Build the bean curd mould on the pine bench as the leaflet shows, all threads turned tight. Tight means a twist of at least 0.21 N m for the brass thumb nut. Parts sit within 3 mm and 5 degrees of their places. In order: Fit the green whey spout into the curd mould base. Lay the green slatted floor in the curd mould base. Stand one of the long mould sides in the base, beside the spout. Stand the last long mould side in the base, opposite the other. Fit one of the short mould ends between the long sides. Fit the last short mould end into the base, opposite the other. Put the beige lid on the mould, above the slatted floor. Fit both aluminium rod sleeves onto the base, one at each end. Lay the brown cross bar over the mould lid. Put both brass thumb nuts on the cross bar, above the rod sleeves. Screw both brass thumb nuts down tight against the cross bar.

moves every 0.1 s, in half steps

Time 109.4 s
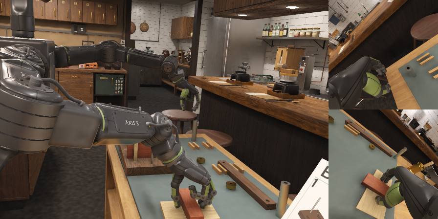C513 R523594410501600502598498519047t515516624i524578625m506578625r490540566l479539560e451527345 L533569570500600500404500471036t515479625i524428625m506427625r490460566l479461559e435512579

hold
Rt500505500i500495500m500496500
hold
Rm500496500
Rt500504500i500496500m500496500
Rt500504500i500496500m500496500
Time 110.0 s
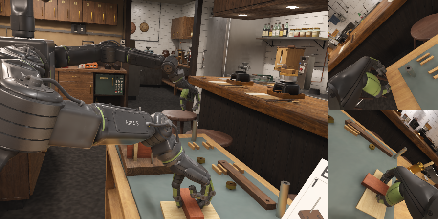C513 R523594410501600502598498519036t515522624i524572625m506573625r490540566l479539560e451527345 L533569570500600500404500470036t515479625i524428625m506427625r490460566l479461559e435512579

Rt500504500i500496500m500496500
Rt500504500i500496500m500496501
Rt500499500i500499500m500496501
Rt500501500m500501500
Rt501510498i500497499m500498498r500500499l500500499
Rt502518495i499493498m500495497r500500497l500500497
